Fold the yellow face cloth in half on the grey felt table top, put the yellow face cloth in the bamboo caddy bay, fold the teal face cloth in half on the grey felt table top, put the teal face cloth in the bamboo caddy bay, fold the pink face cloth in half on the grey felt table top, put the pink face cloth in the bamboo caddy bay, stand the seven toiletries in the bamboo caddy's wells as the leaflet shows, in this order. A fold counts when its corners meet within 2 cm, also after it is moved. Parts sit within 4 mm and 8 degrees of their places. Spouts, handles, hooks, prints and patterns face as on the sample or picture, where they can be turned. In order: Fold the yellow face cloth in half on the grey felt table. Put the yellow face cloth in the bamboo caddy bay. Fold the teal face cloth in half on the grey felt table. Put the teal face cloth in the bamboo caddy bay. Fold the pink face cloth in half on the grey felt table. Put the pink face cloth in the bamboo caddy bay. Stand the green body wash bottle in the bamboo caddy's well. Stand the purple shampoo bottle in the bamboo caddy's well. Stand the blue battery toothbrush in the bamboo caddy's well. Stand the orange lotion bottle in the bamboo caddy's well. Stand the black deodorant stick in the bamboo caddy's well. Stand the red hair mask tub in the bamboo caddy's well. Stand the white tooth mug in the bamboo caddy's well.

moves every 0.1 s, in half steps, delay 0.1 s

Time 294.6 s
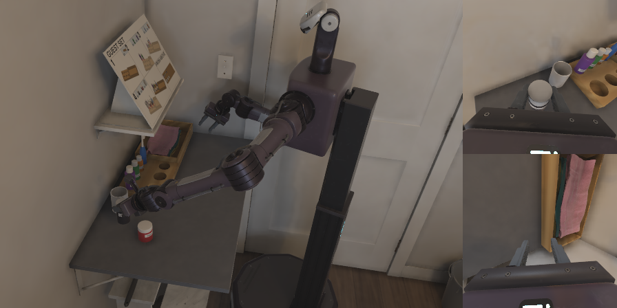C535 R492762678449584521415448503045e604740645 L427757535436561547559500581043e526668474

L535492560500480500500
L531494563500480500500
L528498566500480500500
L526500564500480500500
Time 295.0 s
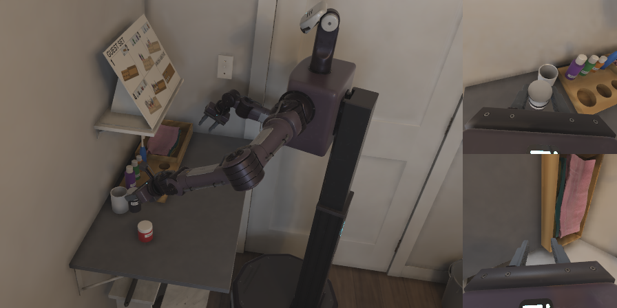C535 R492762678449584521415448503045e604740645 L434756548430561536546500589043e523669476

L524504565500480502500
L524506565500482502500
L524510565500482500500e451524541
L522510565500482500500e449524547
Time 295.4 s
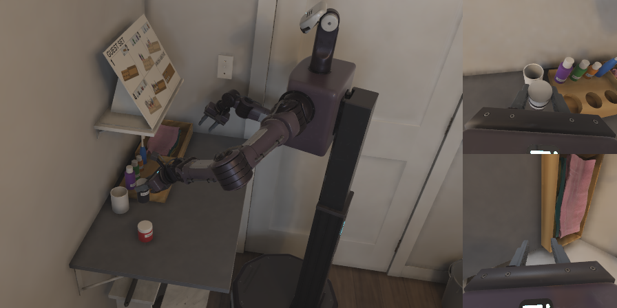C535 R491762678449584521415448503045e604740645 L439757562425561526532500595043e514674483

L518508568500484500500
L518508568500486500500
L516504568500486500500
L516504566500486500500
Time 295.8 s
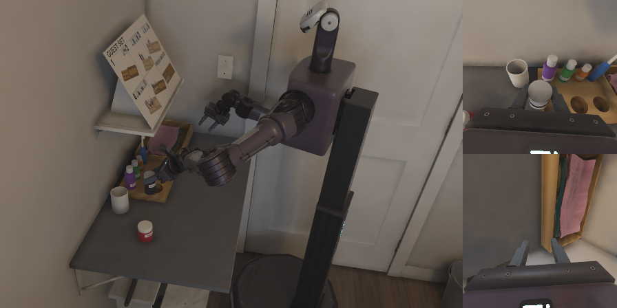C535 R491762678449584521415448503045e604739645 L442760577423561517521500598043e505681494

L514502569500488500500
L514502569500488500500
L512500569500488500500
L513502571500490500500
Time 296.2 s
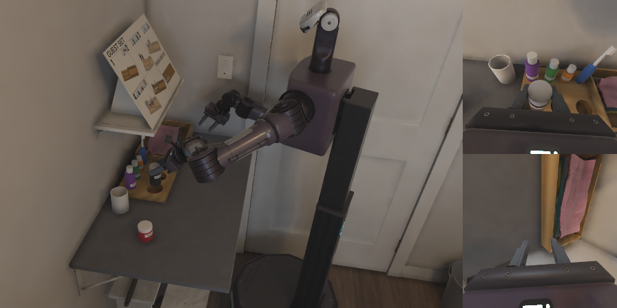C535 R492762678449584521415448503045e604739645 L445760592421561509511500599043e499691508

L512502569498492500500
L514502569500494500500
L515502571500496502500
L512502569500496502500
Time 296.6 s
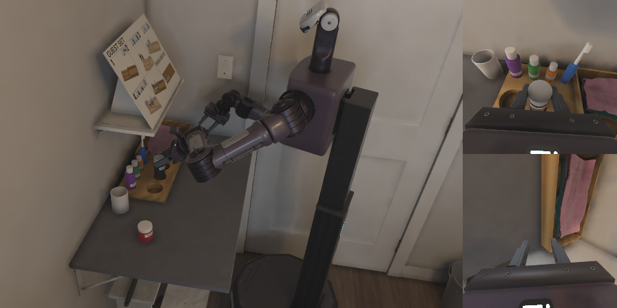C535 R492762678449584521415448503045e604739646 L447762608421561504505500600043e498700523

L511502561
L510502549
L507500533500500500500
L504500522
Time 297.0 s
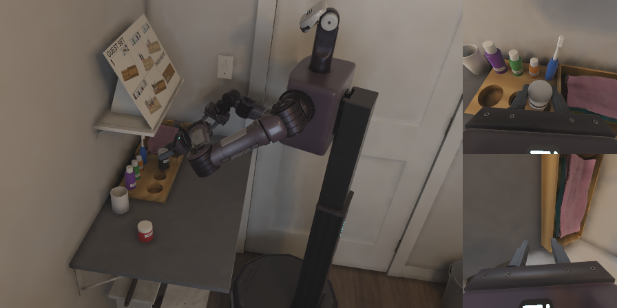C535 R492762679449584521415448503045e604739646 L449763620421561503503500600043e498704534

L504500511
hold
hold
hold
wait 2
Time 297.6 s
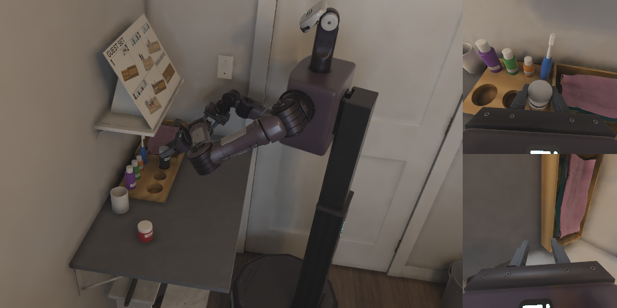C535 R492762678449584521415448503045e604739645 L449763623421561503503500600043e498704536

L502498498
L500500498
L502502498
L502504498
L502504500
L502504500
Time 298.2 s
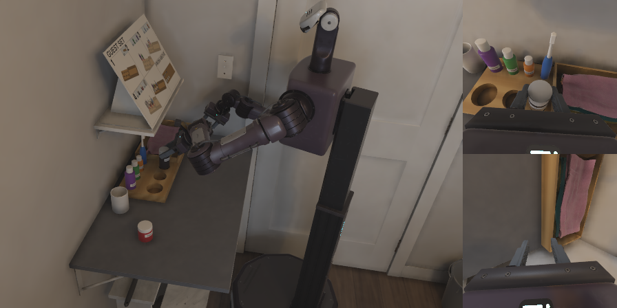C535 R492762678449584521415448503045e604739645 L449764622421561503503500600043e498704536

L502504500
L502504500
L504504499
L504506499
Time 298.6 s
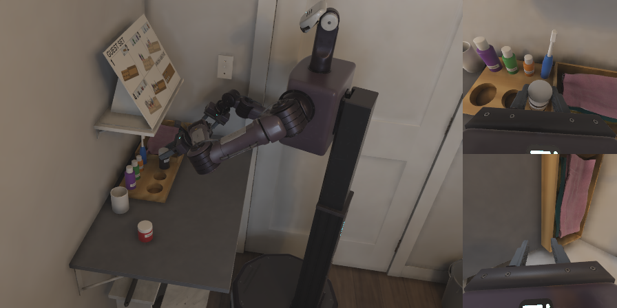C535 R492762678449584521415448503045e604739645 L449765622421561503503500600043e498704536

L502506500
L502506500
L502508500
L502508500
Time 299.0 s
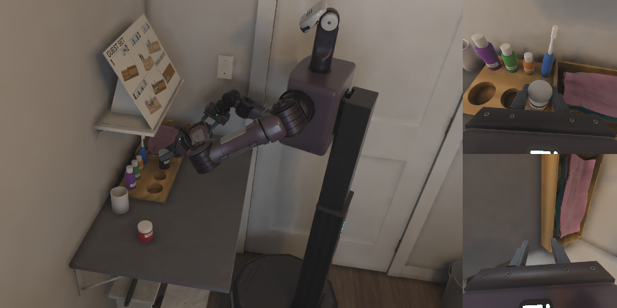C535 R492762678449584521415448503045e604739645 L449767622421561503503500600043e498704537

L502506500
L502506500
L504508499
L504508499
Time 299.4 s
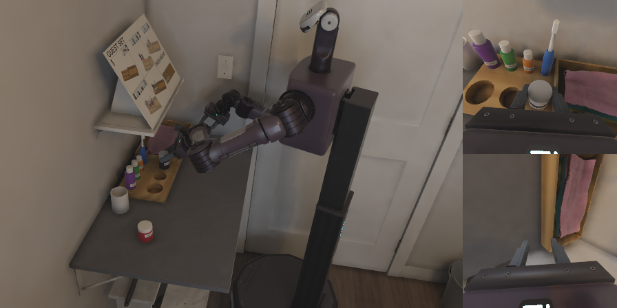C535 R492762678449584521415448503045e604739645 L449769622421561503503500600043e497704537

L502506498
L500504498
L502502500
L504502499
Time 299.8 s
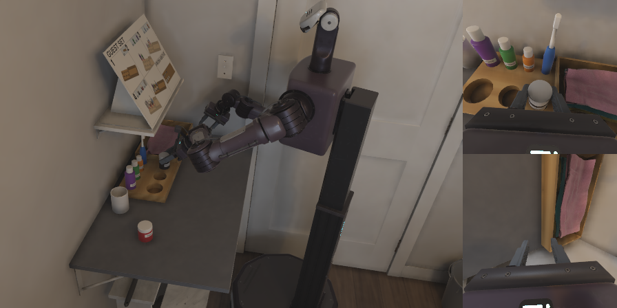C535 R492762679449584521415448503045e604739645 L448771622421561503503500600043e497704538

hold
L502502500
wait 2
L502498500500500500500
hold
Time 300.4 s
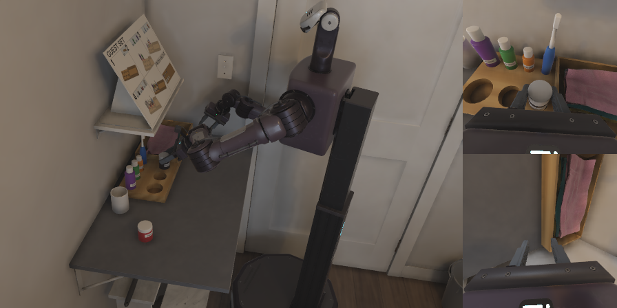C535 R492762678449584521415448503045e604739645 L449771622421561502503500600043e497703538

hold
hold
L502498500500500500514
hold
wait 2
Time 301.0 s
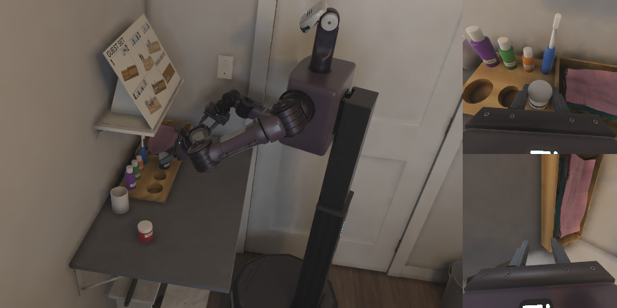C535 R492762678449584521415447503045e604739645 L448771622421561502503500600047e497704538

hold
hold
L504498499
L510496498
L516490499
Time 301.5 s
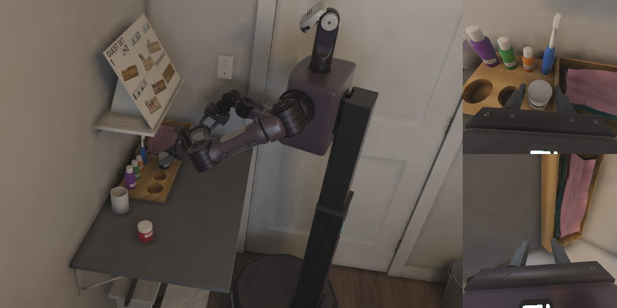C535 R492762679449584521415448503045e604739645 L449771622421561502503500600057e497704538

L520484498
L526480497
L530476498
L531474500
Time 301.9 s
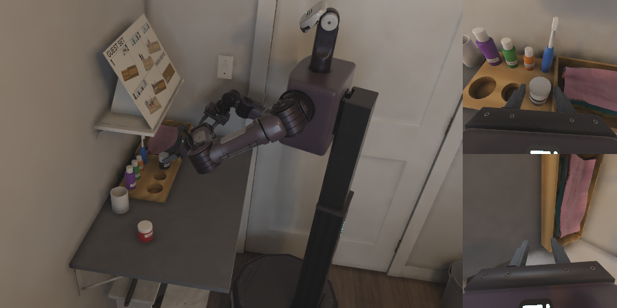C535 R492762679449584521415448503045e604739645 L454767622421561502503500600057e498705536

L526476499
L522482499
L516486499
L512490500
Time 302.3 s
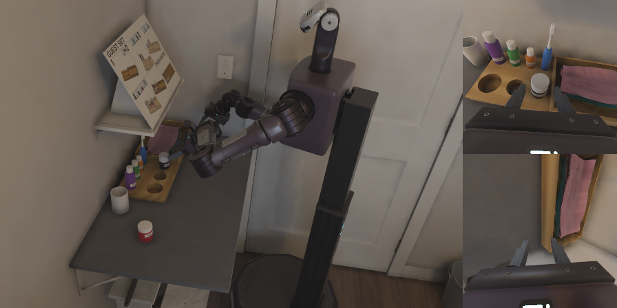C535 R492762678449584521415448503045e604739645 L459763622421561503503500600057e500707534

hold
hold
hold
L503498487
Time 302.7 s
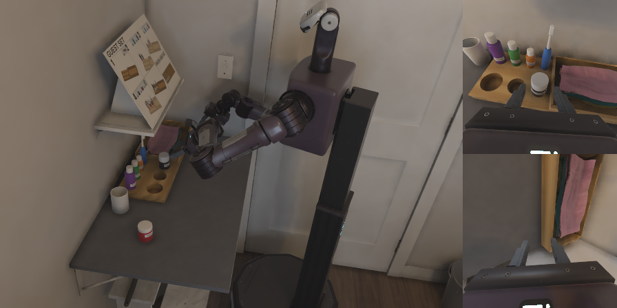C535 R492762678449584521415448503045e604739645 L460762622421561502503500600057e500707534

L505496474
L506496458500502498500
L508494447500504498500
L507494437502504500500
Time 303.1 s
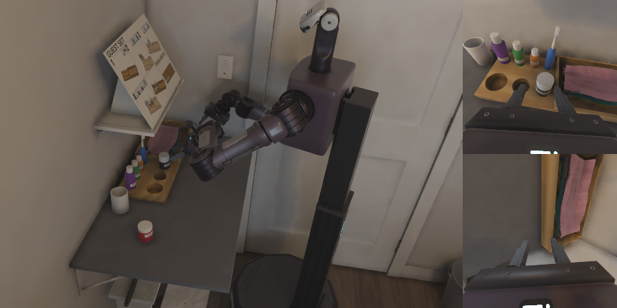C535 R492762679449584521415447503045e604739645 L460762615421562503504500600057e500705526

L506494429500504500500
L505496425500504500500
L505498425500504500504
L503498428500504500500
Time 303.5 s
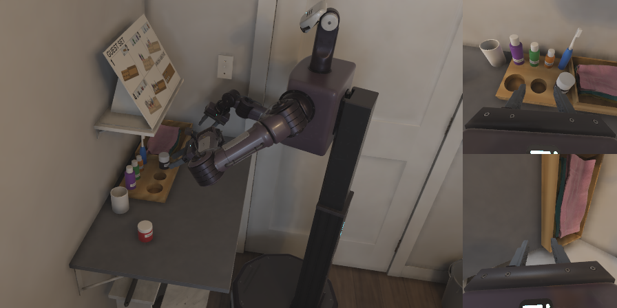C535 R492762678449584521415448503045e604739645 L461761600422562506508500600057e500695511

L502502428500504500507
L501504426
L503504426500502500503
L503506426498504500500
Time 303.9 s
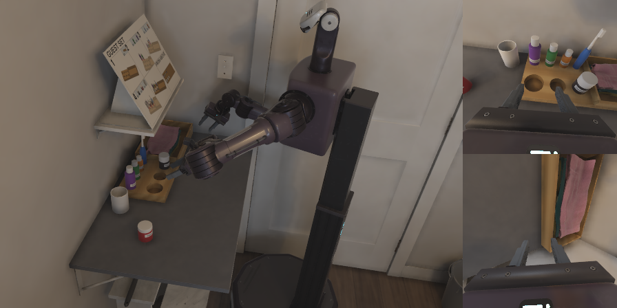C535 R492762678449584521415448503045e604739645 L461761584422562508510499599068e499678502

L502506422498504500500e515442464
L502508422e530470455
L501508424500502500506e540492447
L499506425500504500500e555502438
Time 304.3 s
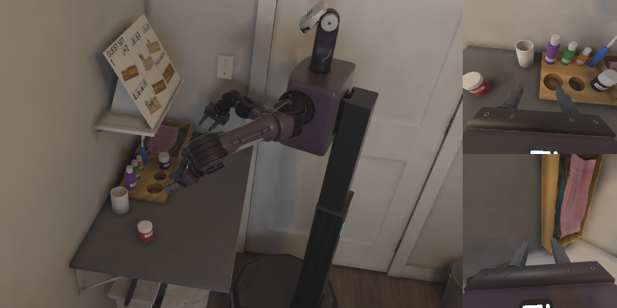C535 R491762678449584521415447503045e604739645 L461763567422562510513500599073e504669492

L499508425e563508438
L495508427500502500500e564506444
L493506428500502502500e564500452
L493508428500502502500e559496461
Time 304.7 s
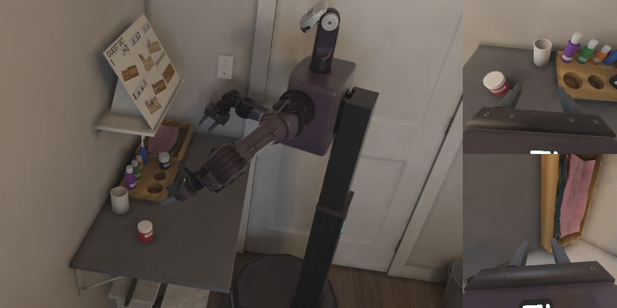C535 R492762678449584521415448503045e604739645 L460765550423562512515499599074e519670479

L493510428500504500500
L493510428
L494510430500502500500
L493510438e524486487
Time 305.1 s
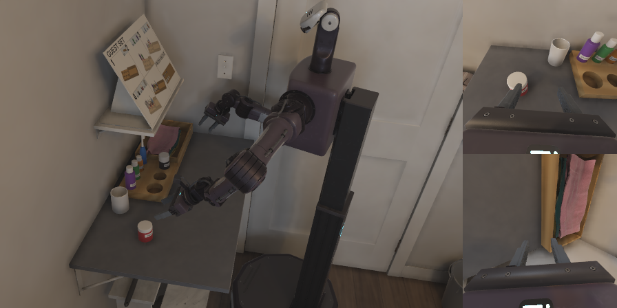C535 R492762678449584521415448503045e604739645 L458767534423562514517499599074e530668472

L496508452e511488494
Re498498500 L499506465498502500500e504490497
L499504476
L501500487500500500500
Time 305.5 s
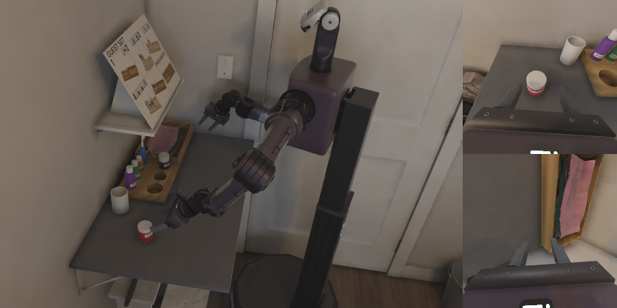C535 R492762678449584521415448503045e604739645 L456769524423562514518500598074e532665471

hold
L502498502
hold
hold
hold
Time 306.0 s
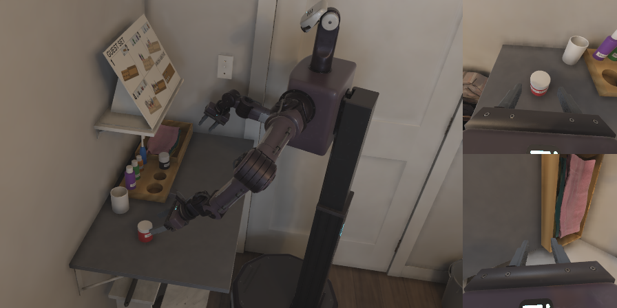C535 R492762678449584521415448503045e604739645 L456769523423562514518500598074e532665471

L498500502
L495504503
L489508504
L485512505
L481516506498500502500
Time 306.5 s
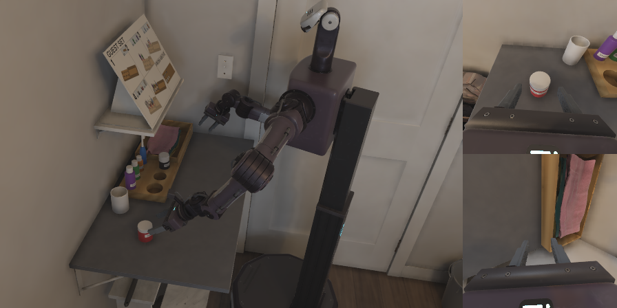C535 R492762678449584521415448503045e604739645 L454771524423562514518500598074e529667473

L478518504
L476518505
L479516506
L483514506
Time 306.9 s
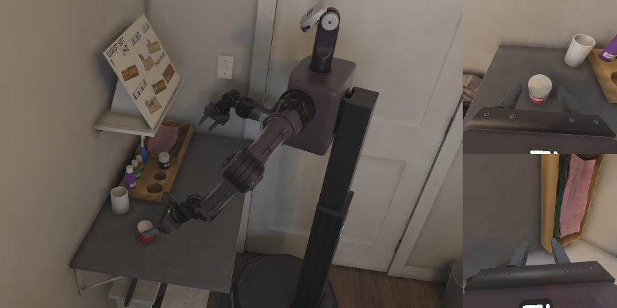C535 R491762678449584521415448503045e604739645 L448775525422561514518500598074e523670476

L484512503e488516511
L489508504
L496506501
hold
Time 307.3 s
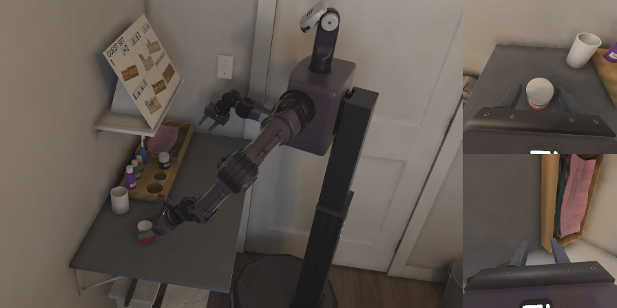C535 R492762678449584521415448503045e604739645 L445778525422561514518500598074e521672478

L500498502
L502498502500500500496
hold
hold
hold
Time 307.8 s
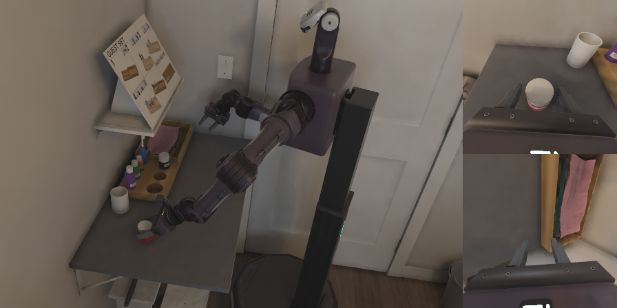C535 R492762678449584521415448503045e604739645 L444779525422561514518500598073e521673478

L502496500500500500496
hold
L502498502500500500496
hold
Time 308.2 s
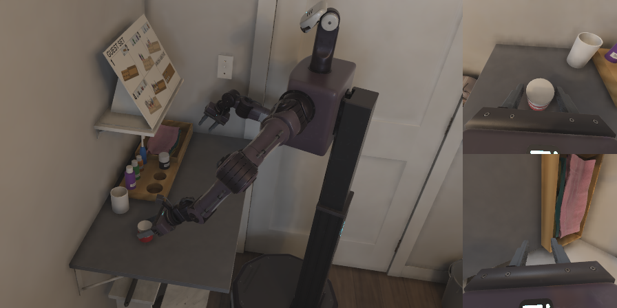C535 R492762678449584521415448503045e604739645 L444779525422562514518500598061e521672478

L502498502500500500496
hold
L502496502500500502496
hold
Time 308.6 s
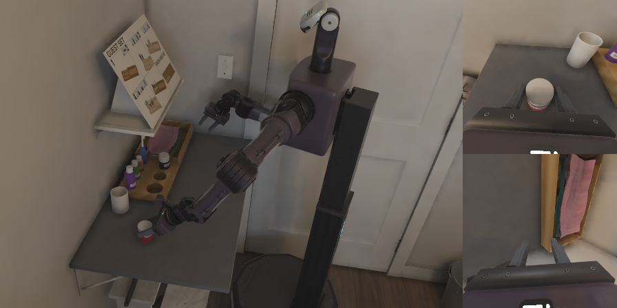C535 R492762678449584521415448503045e604739645 L444779525422562514518500598053e521672478

L502498500500500500496
L502498500
L502498500500500500496
hold
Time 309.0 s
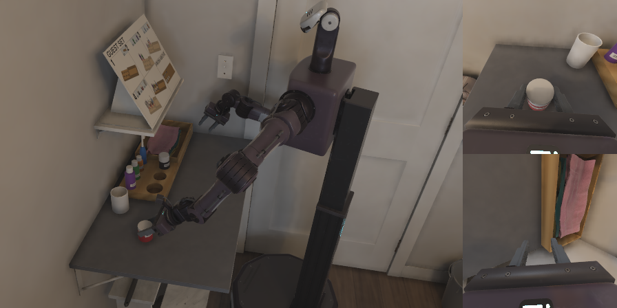C535 R492762678449584521415448503045e604739645 L444778525422561514518500598051e521672478

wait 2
L503488504
L504474507
L501464516
L503462526
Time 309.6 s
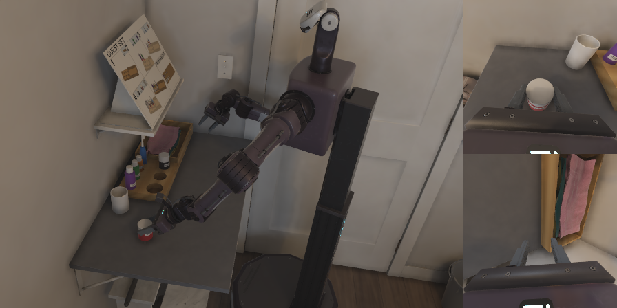C535 R491762678449584521415448503045e604739645 L444775526422561514518500598051e524671476

L505464542
L503468556
L504476571
L503482575500498500500
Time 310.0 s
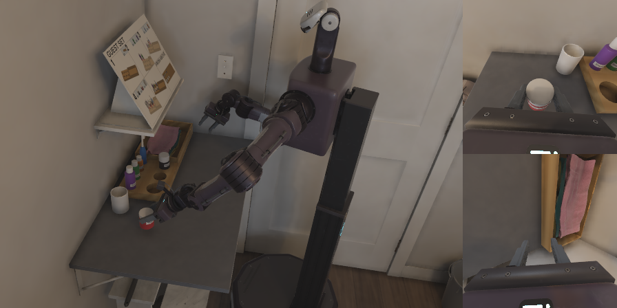C535 R492762678449584521415448503045e604739645 L445768536422561514518500598051e522671477

L503488573
L504492571
L504494569
L502496569e457520539
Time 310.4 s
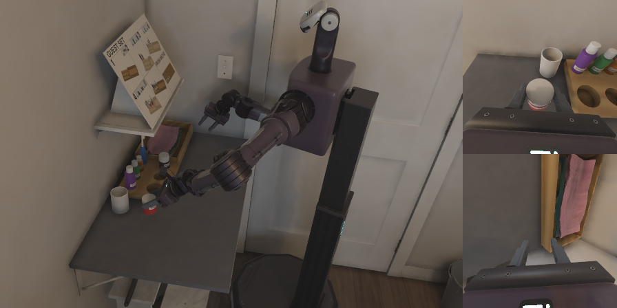C535 R491762678449584521415448503045e604739645 L445766552422562513517500599051e515675483

L500498571500498500500e456520544
L500496571e458520545
L504496571
L504496569
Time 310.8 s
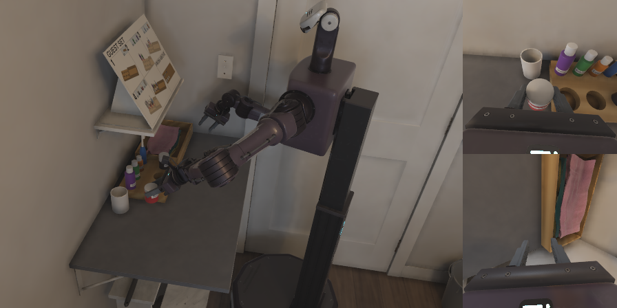C535 R491762678449584521415448503045e604740645 L444766568422562513516500599051e506679492

L504500569
L504500569
L506500568500498500500
L506500570
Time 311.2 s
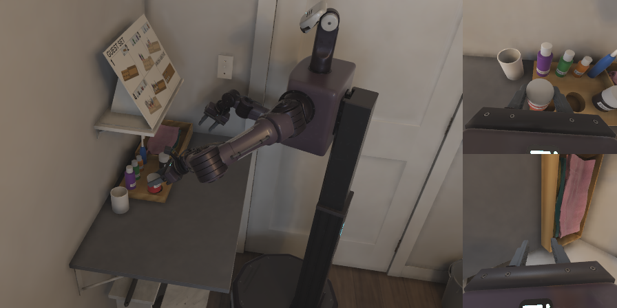C535 R492762678449584521415448503045e604739646 L445767583422562513516500599051e500685503

L508502570
L510504567
L510504557
L508504547
